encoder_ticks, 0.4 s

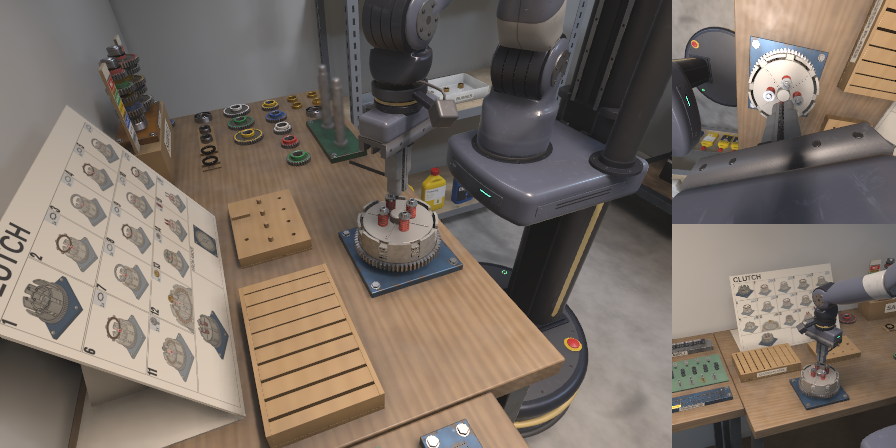R joints -27 24 95 0 61 -91, 418 184 1017, 0 1 -100, 89 46 1, 4. Torso joints 525. Base. Camera 635 631 1344, -20 -75 -63, -95 31 -8
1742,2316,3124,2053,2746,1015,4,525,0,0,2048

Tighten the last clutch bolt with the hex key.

1772,2299,3148,2048,2738,960,0,525,0,0,2048
